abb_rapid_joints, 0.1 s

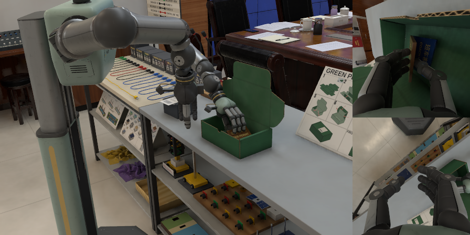R joints 115 57 -117 129 -67 10 71, 417 -216 212, 0 18 -98, 0 98 18, 28, tips 0 -24 145, 23 23 146, 0 22 147, -23 22 146. L joints 66 41 -100 95 -14 -6 74, 596 24 58, 39 -66 -64, -41 50 -77, 5, tips 0 13 145, 23 -10 147, 0 -11 147, -23 -11 147. Torso joints 785. Base. Camera 484 -1455 738, -8 92 -38, 100 6 -7
T_ROB_R: MoveAbsJ [115.2,56.6,-117.3,129.3,-67.0,10.0,71.5], vmax, fine, tool0;
T_ROB_R: g_MoveTo 28.3;
T_ROB_R: Set_thumb [0.0,-23.7,144.5];
T_ROB_R: Set_index [23.0,22.5,146.2];
T_ROB_R: Set_middle [0.0,22.3,146.9];
T_ROB_R: Set_ring [-23.0,22.0,146.3];
T_ROB_L: MoveAbsJ [65.5,41.0,-100.2,94.5,-14.4,-6.4,74.3], vmax, fine, tool0;
T_ROB_L: g_MoveTo 5.4;
T_ROB_L: Set_thumb [0.0,12.6,145.4];
T_ROB_L: Set_index [23.0,-10.4,147.0];
T_ROB_L: Set_middle [0.0,-10.6,146.7];
T_ROB_L: Set_ring [-23.0,-10.8,147.2];
Set_torso [785.0];
Set_base [0.0,0.0,0.0];

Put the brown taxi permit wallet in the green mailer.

T_ROB_R: MoveAbsJ [115.2,56.7,-117.3,129.3,-67.0,10.0,71.4], vmax, fine, tool0;
T_ROB_R: g_MoveTo 27.9;
T_ROB_R: Set_thumb [0.0,-23.2,144.2];
T_ROB_R: Set_index [23.0,22.9,145.6];
T_ROB_R: Set_middle [0.0,22.2,146.9];
T_ROB_R: Set_ring [-23.0,21.5,145.7];
T_ROB_L: MoveAbsJ [65.5,41.3,-100.2,94.8,-14.3,-6.4,74.3], vmax, fine, tool0;
T_ROB_L: g_MoveTo 7.1;
T_ROB_L: Set_thumb [0.0,13.2,144.4];
T_ROB_L: Set_index [23.0,-11.9,146.5];
T_ROB_L: Set_middle [0.0,-12.0,146.2];
T_ROB_L: Set_ring [-23.0,-11.7,146.7];
Set_base [0.0,0.1,0.0];
